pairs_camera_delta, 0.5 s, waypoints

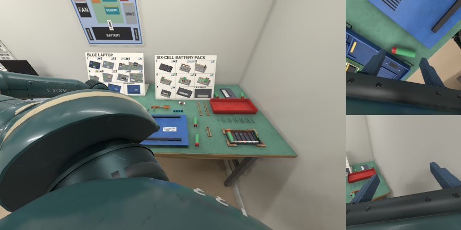R 479 76 -2, 53 -48 70, 83 12 -55, 110. L -275 63 554, 0 74 67, 38 62 -69, 74. Base. Head 53 42. Camera 489, 0 -74 -67

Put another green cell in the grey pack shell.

L: position x=+2 y=+35 z=+28 rotation rx=+0.0 ry=+0.3 rz=+0.4 | base forward=+0 left=+0 turn_left=+0.0 | head pan=-0.1 tilt=+0.0
